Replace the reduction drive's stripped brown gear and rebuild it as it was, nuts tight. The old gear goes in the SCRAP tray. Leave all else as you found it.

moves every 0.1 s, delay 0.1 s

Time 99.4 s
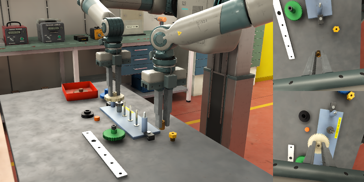C518 R479597529500600500589500546021e445502605 L519598458500600500589500546016e594500430

R552499459e528502446
R547503463e527506452
R536509472
R523513482
R512511492
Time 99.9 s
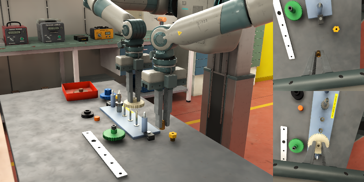C518 R498598513500600501589500546021e456503584 L519597458500600500589500546016e594500430

hold
R502502501
hold
hold
hold
hold
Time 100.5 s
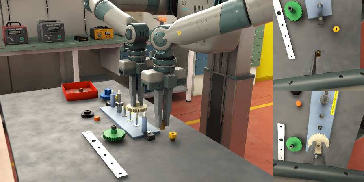C518 R500601512500600500589500546021e458506581 L519597459500600500589500546016e594500430

hold
R500499502
hold
R500499502
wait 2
R500502502500502500500
R500506502500504500500
R500511501
R500515501
R500520501
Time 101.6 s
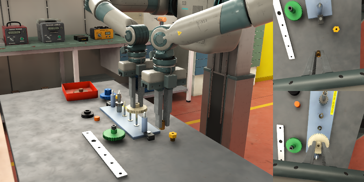C518 R499603512500600500590500544021e458507581 L519597459500600500589500546016e594500430

R501525501
R501528501
R500528501
R500523501
R500517501
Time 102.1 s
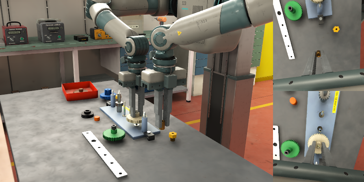C518 R499613512500600500590500543021e459514580 L519597458500600500589500546016e594500430

hold
R501504502
hold
hold
R500500502500500500516
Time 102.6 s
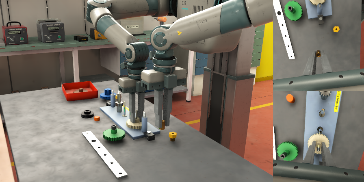C518 R499617512500600500590500543021e459517579 L519597459500600500589500546016e594500430

hold
hold
hold
R501497501
R501489501
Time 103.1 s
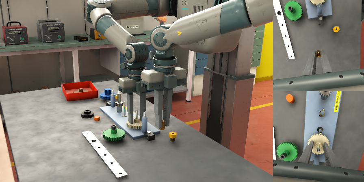C518 R499618512500600500590500543037e459517579 L519598458500600500589500546016e594500430

R501478501
R500464502
R499453506500500500512 L500498503
R495448515e491463514 L498498509
R490450527500499500500 L494498519
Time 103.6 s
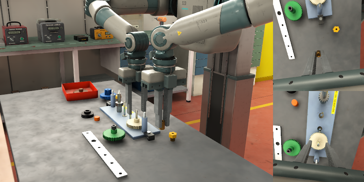C518 R499606513500600500590500543049e458511581 L519597459500600500589500546016e594500430

R483462542 L489498533
R478475554500499500500 L484497546
R475487563 L481497555
R473493567 L479497560e445494512
R473497568 L478497562
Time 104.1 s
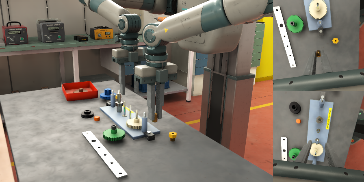C518 R491594531500600499590501544049e449499597 L513597474500600499589500546016e583499431

R474498568501499500500 L478497564
R474498568e483493569 L478497564
R474498568e487494570 L479497564
R473498568e490495575 L480500560
R473498568e494497577 L482505555
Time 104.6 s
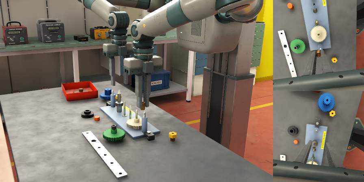C518 R480593559500600499589501545049e441496625 L504596499500600499589500546016e558497439

R473498568e499498578 L487511540
R474499567500499500500e504500579 L492515525
R476506563e507505575 L497512511
R478513556
R483525544 L501502501
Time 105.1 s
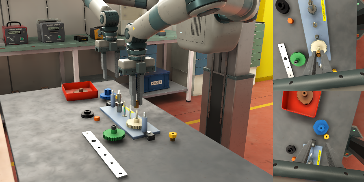C518 R468594586500600499589501546049e440495658 L500601512500600500589500546016e543500447

R488533531
R493535518
R497530509501499500500
R500519504
R501509501
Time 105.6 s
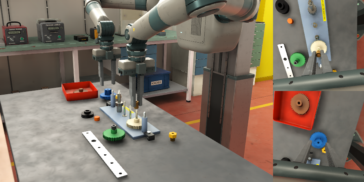C518 R464606596500600500589500546049e442504671 L499601512500600500589500546016e542500447

R501503500500500501500
hold
hold
R501499500
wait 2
R502498499 L501499499
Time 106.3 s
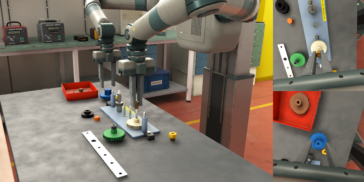C518 R464608596500600500589500546049e442506671 L499601512500600500589500546016e542500447

hold
hold
R501499499
hold
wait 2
L502503500
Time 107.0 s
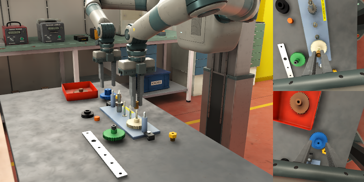C518 R464608596500600500589501546049e442506670 L499601512500600500589500546016e543500447

L502507500
L502511500
L502513500
L501517500
L501520500
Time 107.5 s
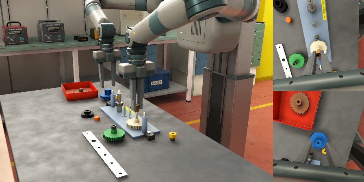C518 R464608596500600500589501546049e442506670 L500605512500600500589500546016e542503447

L501519500e495512503
L501515500
L501508500
hold
hold
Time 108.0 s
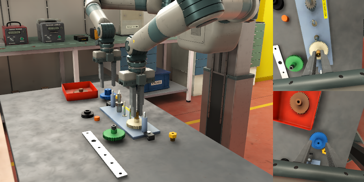C518 R464608596500600500589501546049e442506670 L500611512500600500589500546016e541507447

hold
L501499500500500500515
hold
hold
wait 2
L501492501
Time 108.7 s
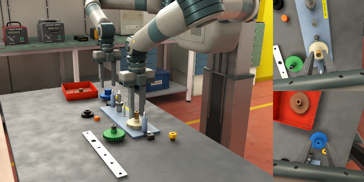C518 R464608596500600500589501546049e442506670 L500611512500600500589500546031e541507447

L501484500
L499471498
L495465493500500500505
L485471482
L475484470
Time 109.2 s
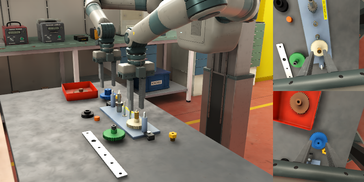C518 R464608596500600500589501546049e442506670 L499603511500600500589500546036e543502447

L468498460e507498496
Re499497497 L464506456e502503499
L464510457
L468512461
L476514471
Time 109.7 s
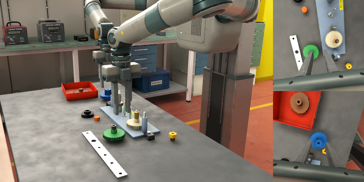C518 R464607596500600500589501546049e442505670 L485603495501600500589499546036e545501445

L485514481
L493510490
hold
hold
L501500500
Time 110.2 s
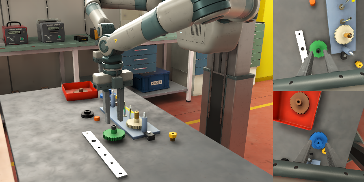C518 R464607596500600500589501546049e442505670 L480607488500600500589500546036e545505445

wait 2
L501506501
L501513501
L501521501
L500524501
L500521501
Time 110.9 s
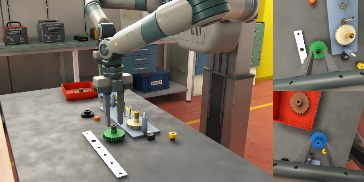C518 R464608596500600500589501546049e442505670 L480611488500600500589500546036e544507445

L501516501
L501509501
hold
hold
hold
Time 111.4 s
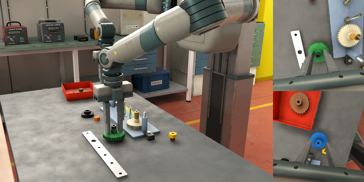C518 R464608596500600500589501546049e442505670 L480617489500600500589500546036e543511446

hold
L501499500500500500464
hold
hold
hold
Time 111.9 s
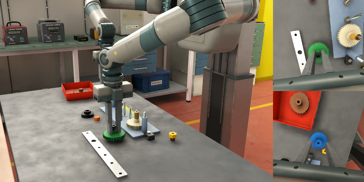C518 R464608596500600500589501546049e442505670 L480618488500600500589500546021e543511446

L501494501e497495501
L501486501
L502473505
L506462512
L510457523
L516459537e494475506
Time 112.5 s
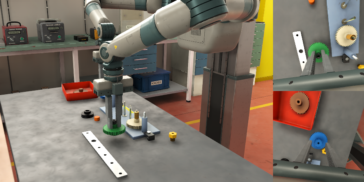C518 R464608596500600500589500546049e442505670 L480611490500600500589500546021e543507446

L520466548e487478511
L523474557e481483515
L524482560e477488518
L524487559
L522493551
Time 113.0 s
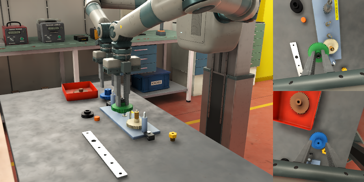C518 R464607596500600500589501546049e442505670 L487598509500600500589501546021e539498450

L517499539
L511502525
hold
L503501505
hold
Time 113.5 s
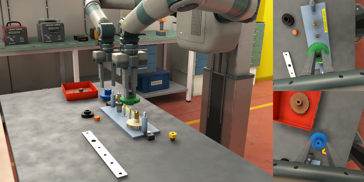C518 R464608596500600500589501546049e442505670 L493597524500600500589500546021e532497455

hold
hold
R501505500 L502503500
R501512500 L502507499
R501518500 L502512499
R501521499 L501515499
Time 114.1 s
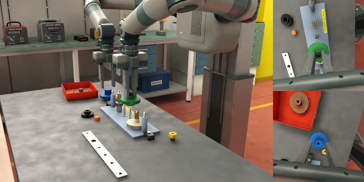C518 R464609596500600500589500546049e442506669 L494598524500600500589500546021e531498455

R501519499 L501520500
R501514500500500500500 L501525500
R501508500 L502528500e495520503
L501528500e495518503
L501523500
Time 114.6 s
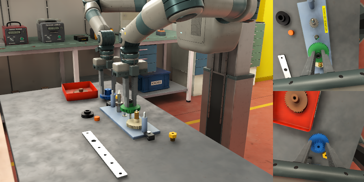C518 R464616596500600500589500546049e441511668 L493607524500600500589500546021e530505456

L501517500
L501510500
hold
hold
L501500500
